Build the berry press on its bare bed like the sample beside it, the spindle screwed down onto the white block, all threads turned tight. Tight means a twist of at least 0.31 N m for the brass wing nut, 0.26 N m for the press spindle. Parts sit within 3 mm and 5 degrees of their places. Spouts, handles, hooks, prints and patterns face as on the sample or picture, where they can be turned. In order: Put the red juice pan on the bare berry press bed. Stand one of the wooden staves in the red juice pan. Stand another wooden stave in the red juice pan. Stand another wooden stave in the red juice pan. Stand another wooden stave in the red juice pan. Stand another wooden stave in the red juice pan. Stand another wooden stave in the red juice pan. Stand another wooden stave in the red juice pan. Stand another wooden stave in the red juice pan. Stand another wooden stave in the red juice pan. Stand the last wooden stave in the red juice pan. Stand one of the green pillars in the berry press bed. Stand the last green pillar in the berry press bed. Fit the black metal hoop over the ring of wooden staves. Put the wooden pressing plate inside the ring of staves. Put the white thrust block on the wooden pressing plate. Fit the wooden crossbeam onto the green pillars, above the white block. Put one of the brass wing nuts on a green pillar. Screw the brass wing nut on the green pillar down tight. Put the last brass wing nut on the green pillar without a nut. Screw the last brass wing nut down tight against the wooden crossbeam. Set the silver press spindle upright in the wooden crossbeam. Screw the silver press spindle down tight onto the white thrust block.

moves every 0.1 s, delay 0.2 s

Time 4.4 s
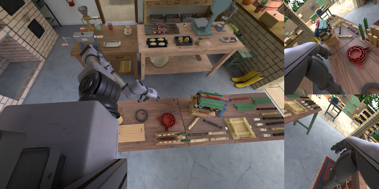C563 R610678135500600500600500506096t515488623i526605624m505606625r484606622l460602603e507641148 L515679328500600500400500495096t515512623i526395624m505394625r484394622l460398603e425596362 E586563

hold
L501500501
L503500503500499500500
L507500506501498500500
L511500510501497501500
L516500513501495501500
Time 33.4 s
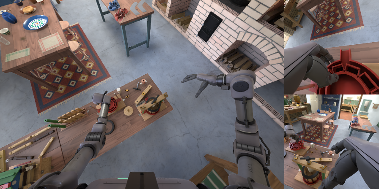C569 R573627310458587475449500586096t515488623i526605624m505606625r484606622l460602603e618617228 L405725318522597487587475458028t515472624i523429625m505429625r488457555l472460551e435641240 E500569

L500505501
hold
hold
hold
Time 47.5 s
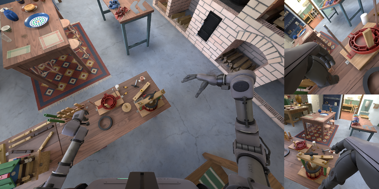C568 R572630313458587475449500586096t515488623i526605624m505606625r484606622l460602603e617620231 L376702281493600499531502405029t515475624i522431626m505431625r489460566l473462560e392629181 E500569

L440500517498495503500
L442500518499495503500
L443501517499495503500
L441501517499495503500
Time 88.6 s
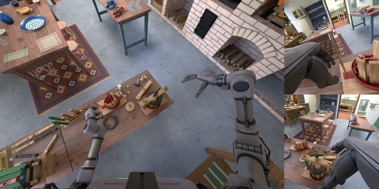C568 R569630306457587476451500587096t515488623i526605624m505606625r484606622l460602603e612621223 L398705291505594533568521429030t515476624i522431625m505431625r489460566l473462560e419646179 E500569

B480563471
B480565470
B481563471
B482558473
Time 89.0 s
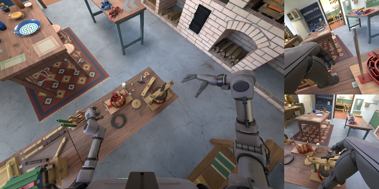C569 R570631311458587475449500586096t515488623i526605624m505606625r484606622l460602603e615622228 L399706292504594533569521431030t515476624i522431625m505431625r489460566l473462560e422647181 E500569

B484551476
B486546478
B488538482
B490529487
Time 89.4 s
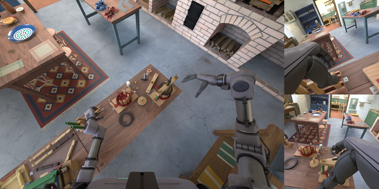C568 R569630311458587475450500587096t515488623i526605624m505606625r484606622l460602603e613621228 L398704294505594533568521430030t515476624i522431625m505431625r489460566l473462560e420646182 E500569

B494518492
hold
hold
hold
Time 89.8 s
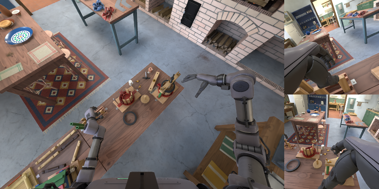C569 R575628310458587474448500585096t515488623i526605624m505606625r484606622l460602603e621619228 L404702289504594533570521432030t515476624i522431625m505431625r489460566l473462560e429644177 E500569

L500500500
hold
hold
hold
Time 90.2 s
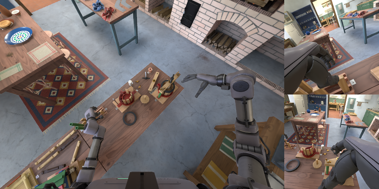C569 R575628310458587474448500585096t515488623i526605624m505606625r484606622l460602603e621619228 L405703289504594533570521432030t515476624i522431625m505431625r489460566l473462560e430644177 E500569

L502504500
L505509501
L504512501
L501512500
L500508500
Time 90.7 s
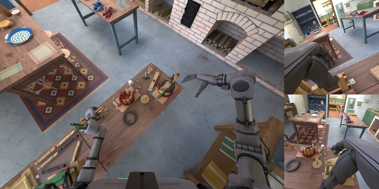C569 R575628310458587474448500585096t515488623i526605624m505606625r484606622l460602603e621619228 L406705289504594533570521432030t515476624i522431625m505431625r489460566l473462560e431645178 E500569

hold
hold
hold
L499504500499501500500t500498500i500501500m500502500
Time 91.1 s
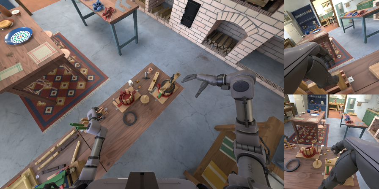C569 R575628310458587474448500585096t515488623i526605624m505606625r484606622l460602603e621619228 L406708289504594533570521432030t515476624i522431625m505431625r489460566l473462560e432645179 E500569

L499508501t500495500i500505500m500505500
L500511501t500495500m500505500
L501512500500501500500t500495500i500505500m500505500
L500511500t500496500i500505500m500505500
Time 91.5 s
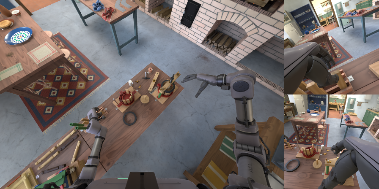C569 R575628310458587474448500585096t515488623i526605624m505606625r484606622l460602603e621619228 L406711289504595532569520431022t515472624i522435625m505435625r489460566l473462560e432646180 E500569

L499509500t500496500i500505500m500505500
L499507500t500496500i500505500m500505500
L500505500t500496500i500505500m500505500
Lt500495500i500505500m500505500
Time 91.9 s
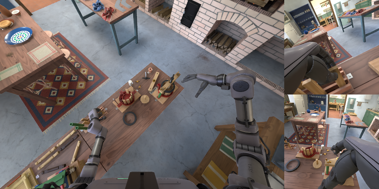C569 R575628310458587474448500585096t515488623i526605624m505606625r484606622l460602603e621619228 L406715289504595532569520430011t515467624i522441625m505441625r489460566l473462560e432646182 E500569

Lt500499499i500501499m500501499
Lt501491497i500504498m500503498r500500499l500500499
Lt502484494i499507497m500507496r500500497l500500497
L500499500t502480493i499510497m500509496
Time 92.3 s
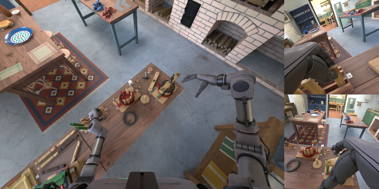C569 R575628310458587474448500585096t515488623i526605624m505606625r484606622l460602603e621619228 L406716289504595532569520430008t515466624i521442625m505443625r489460566l473462559e432646182 E500569

L500490501r500500497
L501480502500502500500i499510496r500500497l500500498
L506474507500508500500l500500498
L512472515500514500500r500500497l500500498
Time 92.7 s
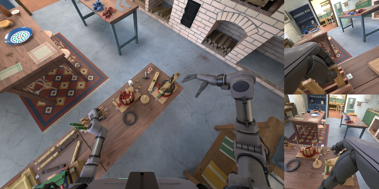C569 R575628310458587474448500585096t515488623i526605624m505606625r484606622l460602603e621619228 L406711289505595532568520430006t515464624i521443625m505444625r489460562l473462556e431646181 E500569

L522471528500521500500l500500498
L530472539500527500500r500499497l500499498
L534473544500529501500
L536473544500531501500
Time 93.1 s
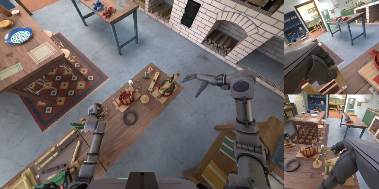C569 R575628310458587474448500585096t515488623i526605624m505606625r484606622l460602603e621619228 L415699301514595529544520413006t515465624i521443625m505444625r489459559l473462554e431647186 E500569

L541472544500533500500m500509496r500499498l500499498
L542472540499532499500
L544472537499531499500
L547472535500531500500
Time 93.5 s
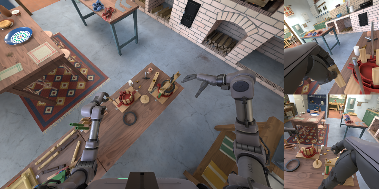C569 R575628310458587474448500585096t515488623i526605624m505606625r484606622l460602603e621619228 L432688319525595519500520402006t515465624i521443625m505444625r488458556l472461552e431649206 E500569

L551472531500532500500
L550474527499531499500
L548479524499529499500
L544488522500525500500
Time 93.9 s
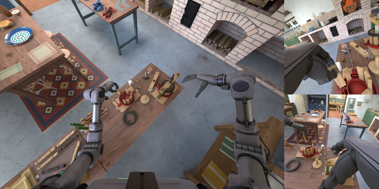C569 R575628310458587474448500585096t515488623i526605624m505606625r484606622l460602603e621619228 L454676332531595506456520413006t515465624i521443625m505444625r488458556l472461551e438645230 E500569

L538503517500519500500
L527518512499512500500
L517536507499506500500
L509548504500502500500
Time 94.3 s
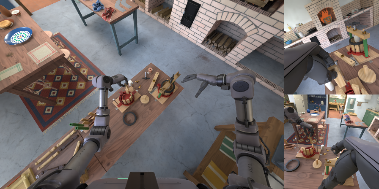C569 R575628310458587474448500585096t515488623i526605624m505606625r484606622l460602603e621619228 L470676339532595496432520429006t515465624i521443625m505444625r488458556l472461551e446639246 E500569

L504553501
L500549501
L499537500
L499523499
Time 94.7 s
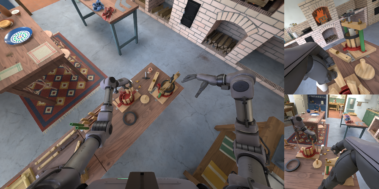C569 R575628310458587474448500585096t515488623i526605624m505606625r484606622l460602603e621619228 L473697341532595495431520431006t515465624i521443625m505444625r488458556l472461551e447636251 E500569

L499511500
hold
hold
hold
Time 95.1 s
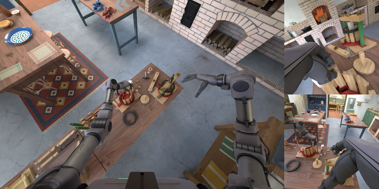C569 R575628310458587474448500585096t515488623i526605624m505606625r484606622l460602603e621619228 L472704341532595495431520431006t515465624i521443625m505444625r488458556l472461551e447634254 E500569

hold
L499500499499500501500
L497501498497500503500
L497502498497500503500
L498503499
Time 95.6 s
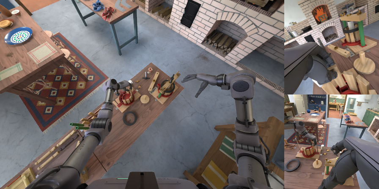C569 R575628310458587474448500585096t515488623i526605624m505606625r484606622l460602603e621619228 L472704340530595494431518430006t515465624i521443625m505444625r488458556l472461551e447634254 E500569

L499505499
L500505499
L500505500
L500506500
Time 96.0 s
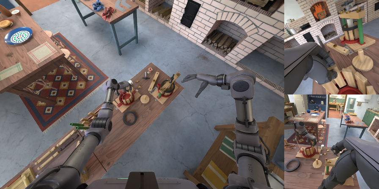C569 R575628310458587474448500585096t515488623i526605624m505606625r484606622l460602603e621619228 L471705340528596492430515430006t515465624i521443625m505444625r488458556l472461551e447634254 E500569

L500506500
L500505500
L500505500
L499506500
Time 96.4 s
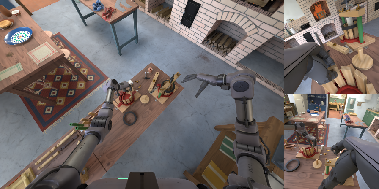C569 R575628310458587474448500585096t515488623i526605624m505606625r484606622l460602603e621619228 L471708339528596492430515430006t515465624i521443625m505444625r488458556l472461551e447633256 E500569

L500506500
L500505500
hold
hold
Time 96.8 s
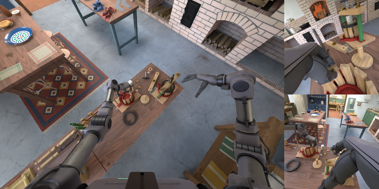C569 R575628310458587474448500585096t515488623i526605624m505606625r484606622l460602603e621619228 L471710339528596492430515430006t515465624i521443625m505444625r488458556l472461551e447631258 E500569

L500501500
hold
hold
Lt502486495i499507498m500507497r500499500l500499500
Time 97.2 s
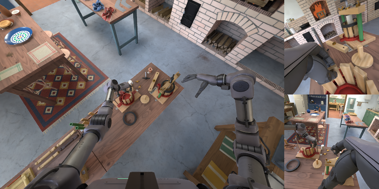C569 R575628310458587474448500585096t515488623i526605624m505606625r484606622l460602603e621619228 L471711340528596492430515430006t515465624i521443625m505444625r488458556l472461551e447631258 E500569

L500500499t501495499i500502499m500502499
Lt500501500i500499500m500499500r500501500l500501500
Lr500501500l500501500
Lt500501500i500499500m500499500
L501498501m500499500
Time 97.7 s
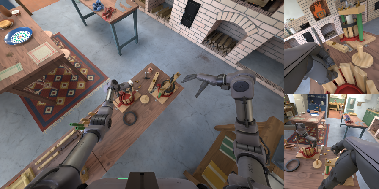C569 R575628310458587474448500585096t515488623i526605624m505606625r484606622l460602603e621619228 L471711340528596492430515430009t515466624i521442625m505443625r488458556l472461551e447631258 E500569

L501491501t500503500i500497500m500497500
L499482500t500505500i500495500m500494500r500501503l500501502
L494478497500500501500r500501505l500501505
L487480494500500502500t500502500r500501507
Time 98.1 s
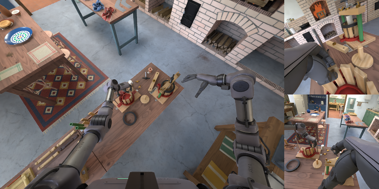C569 R575628310458587474448500585096t515488623i526605624m505606625r484606622l460602603e621619228 L471708340528596492430515430013t515468624i522440625m505441625r488458556l472461551e447633255 E500569

L475487489499501503500r500501506l500501505
L463494485499501504500i500499500r500501505l500501504
L453499481500501506500r500500503
L447501478500502506500
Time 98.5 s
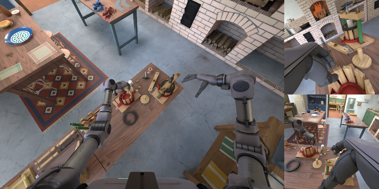C569 R575628310458587474448500585096t515488623i526605624m505606625r484606622l460602603e621619228 L463701336525597492429512430020t515471624i522436625m505436625r489460564l473462557e442638247 E500569

L445501478499502506500
L445501479499502507500
L444501477499502507500
L447501477499501506500
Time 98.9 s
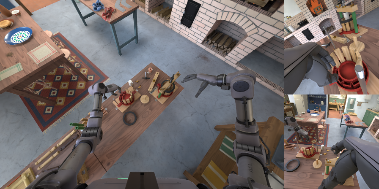C569 R575628310458587474448500585096t515488623i526605624m505606625r484606622l460602603e621619228 L440701327515598491427505432021t515471624i522435625m505436625r489460566l473463559e428640239 E500569

L453501481500501505500
L459501484500501505500
L470501488
L482501493500501502500
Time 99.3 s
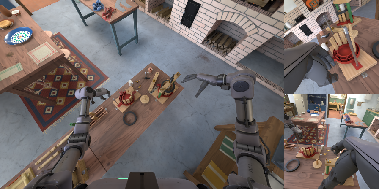C569 R575628310458587474448500585096t515488623i526605624m505606625r484606622l460602603e621619228 L417701317506599490425498433021t515471624i522435625m505436625r489460566l473463559e415639231 E500569

L492501497
L498500499
hold
hold
